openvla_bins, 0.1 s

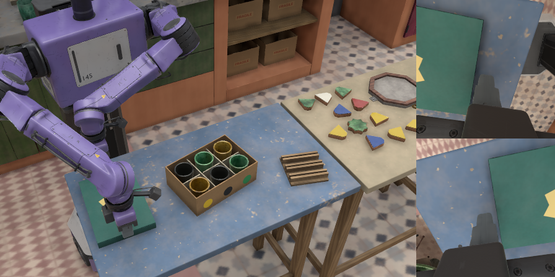R -212 245 1141, 1 73 68, -41 -62 67, 0. L -324 84 1332, 1 73 68, -41 -62 67, 0. Base. Camera 1010, -1 -73 -68

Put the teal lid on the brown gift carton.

128 133 132 128 128 128 0 129 131 131 128 128 128 0 128 128 128
